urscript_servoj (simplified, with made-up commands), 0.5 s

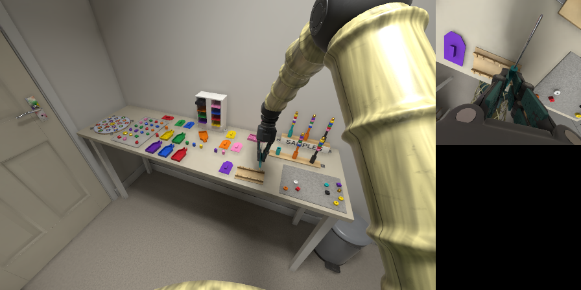R joints 131 -9 2 88 10 -57 4, 775 -109 903, -25 4 -97, -7 -100 -3, 11. Torso joints 593. Camera 136 12 1454, 78 11 -62, 14 -99 0
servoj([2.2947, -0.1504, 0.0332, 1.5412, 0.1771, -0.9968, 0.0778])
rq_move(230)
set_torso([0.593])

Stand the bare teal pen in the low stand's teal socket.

servoj([2.3975, -0.1156, 0.0138, 1.7064, 0.1437, -0.5753, -0.0155])
rq_move(255)
